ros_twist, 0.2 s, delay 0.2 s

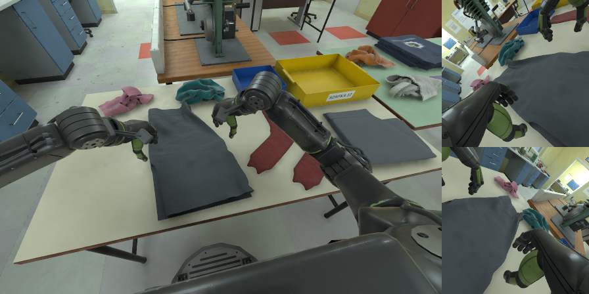R 486 -111 99, 1 1 -100, 89 46 1, 52, tips 15 13 125, 21 80 125, 4 81 125, -12 81 122, -28 83 109. L 460 137 89, 0 0 -100, -93 36 0, 52, tips 15 -13 124, 21 -81 125, 4 -80 125, -12 -81 121, -28 -82 110. Base. Head -12 52. Camera 96 -15 517, 60 -13 -79, -21 -98 0

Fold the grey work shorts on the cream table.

right_twist: {linear: {x: -0.029, y: 0.017, z: 0.001}, angular: {x: 0.02, y: 0.04, z: -0.54}}
right_gripper: {position: 0.052}
right_thumb: {thumb_x: 0.000, thumb_y: 0.000, thumb_z: 0.000}
right_index: {index_x: 0.000, index_y: 0.000, index_z: 0.000}
right_middle: {middle_x: 0.000, middle_y: 0.000, middle_z: 0.000}
right_ring: {ring_x: 0.000, ring_y: 0.000, ring_z: 0.000}
right_little: {little_x: 0.000, little_y: 0.000, little_z: 0.000}
left_twist: {linear: {x: 0.000, y: 0.003, z: 0.007}, angular: {x: -0.01, y: 0.00, z: 0.34}}
left_gripper: {position: 0.052}
left_thumb: {thumb_x: 0.000, thumb_y: 0.000, thumb_z: 0.000}
left_index: {index_x: 0.000, index_y: 0.000, index_z: 0.000}
left_middle: {middle_x: 0.000, middle_y: 0.000, middle_z: 0.000}
left_ring: {ring_x: 0.000, ring_y: 0.000, ring_z: 0.000}
left_little: {little_x: 0.000, little_y: 0.000, little_z: 0.000}
cmd_vel: {linear: {x: 0.000, y: 0.000}, angular: {z: 0.00}}
head: {pan: 0.00, tilt: 0.00}
